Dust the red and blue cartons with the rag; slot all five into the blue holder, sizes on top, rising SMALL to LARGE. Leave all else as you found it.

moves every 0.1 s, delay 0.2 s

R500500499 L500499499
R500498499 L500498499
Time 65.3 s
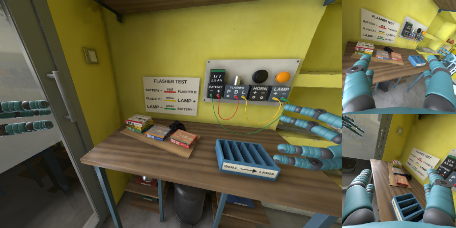C523 R569534303425507566559463572112t519434631i519566631m481566631r481434631e602605258 L432526305569516571571464440112t519566631i519434631m481434631r481566631e387592254 E506523

R500495499e500496500 L500495499e500496500
R501490499e500491500 L501490499e500491500
R501485499e499485499 L501485499e501486500
R501480498e499481499 L501480498e501481500
R500475498e500476500 L500475499e500476500
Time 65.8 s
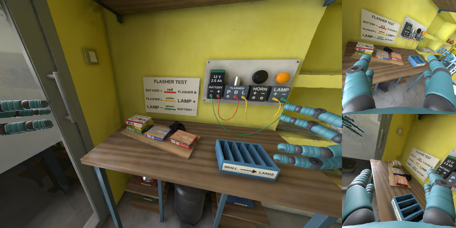C523 R569533303425507566559463572112t519434631i519566631m481566631r481434631e602605258 L432526305569516571571464440112t519566631i519434631m481434631r481566631e386592254 E506523

R500470499e502471502 L500470499e498471500
R500467499e503469503 L500467499e497467500
R500468499e503469502 L500468499e497468500
R500471499e501472501 L500471499e499472500
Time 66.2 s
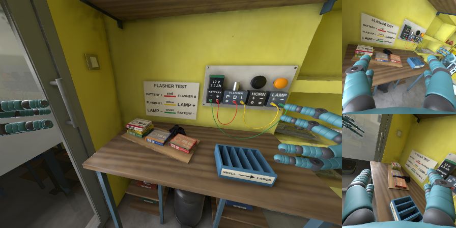C523 R569532303425507566559463572112t519434631i519566631m481566631r481434631e602604259 L432525305569516571571464440112t519566631i519434631m481434631r481566631e386590254 E506523

R500473499e500474500 L500473499e500474500
R500474499e500474500 L501473498e500474500
R501475499e499476499 L501474498e500475500
R501474499e500475500 L501474498e500475500
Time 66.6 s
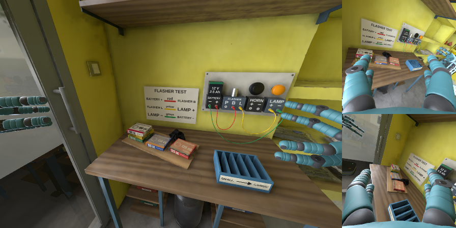C523 R569532303425507566559463572112t519434631i519566631m481566631r481434631e603602259 L432524305569516571571464440112t519566631i519434631m481434631r481566631e386589254 E506523

R501474499e499475500 L500475499e500475500
R500475499e499475500 L500475499e501476500
R500474498e499475500 L500474499e500475500
R500474498e500475499 L500474499e500475500
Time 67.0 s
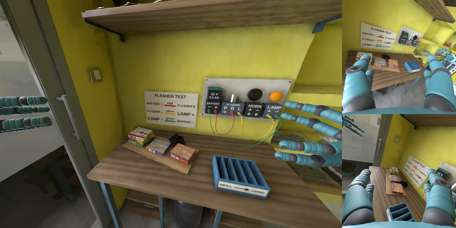C523 R569532303425507566559463572112t519434631i519566631m481566631r481434631e603603259 L432524305569516571571464440112t519566631i519434631m481434631r481566631e386590254 E506523

R500475498e500475499 L500475499e501475500
R500474499e500475500 L500474499e500475500
R500475499e499475500 L501474499e500475500
R501474499e500475500 L501473499e500474500
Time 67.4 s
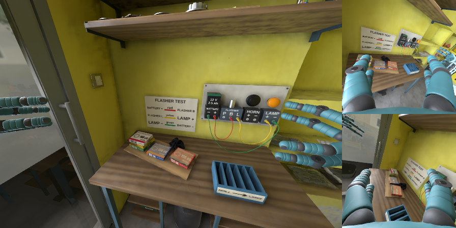C523 R568532303425507566559463572112t519434631i519566631m481566631r481434631e603603259 L432524305569516571571464440112t519566631i519434631m481434631r481566631e386590254 E506523

R501474499e500474500 L501474498e500474500
R501473499e500474500 L500474498e500474500
R500474499e499475500 L500474498e500475500
R500474498e500474500 L500473499e500474500
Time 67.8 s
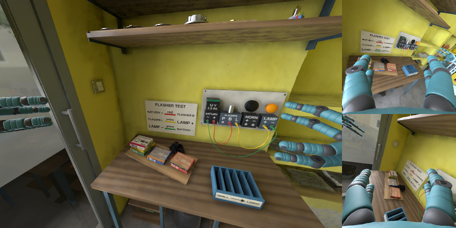C523 R569532303425507566559463572112t519434631i519566631m481566631r481434631e603603259 L432524304569516571571464440112t519566631i519434631m481434631r481566631e386590254 E506523

R500474498e500475500 L500474499e500474500
R500474498e500475500 L500474499e500475500
R500475499e499476500 L500475499e501476500
R500475499e499475500 L501475499e501475500
